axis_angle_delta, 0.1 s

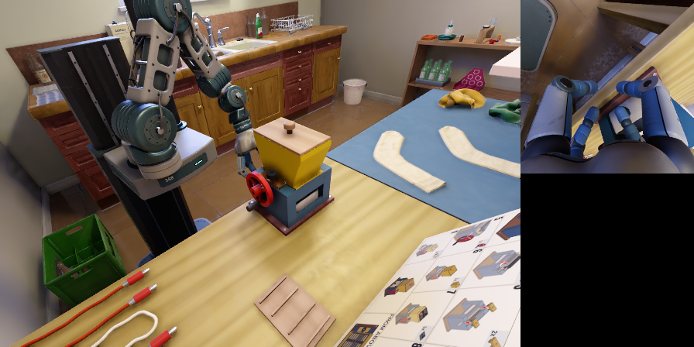R 351 217 34, 46 -8 -88, 87 -13 47, 49, tips 0 -35 157, 34 0 157, 0 34 157, -34 0 157. Base. Camera 816 -230 524, -59 55 -60, 73 68 -10

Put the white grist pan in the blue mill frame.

position: 0.4 -0.1 0.0; rotation: 0.90 -0.39 -0.16 0.1; gripper: 5.0; thumb: 0.0 0.0 0.0; index: 0.0 0.0 0.0; middle: 0.0 0.2 0.0; ring: 0.0 0.0 0.0
base: 0.0 0.0 0.0
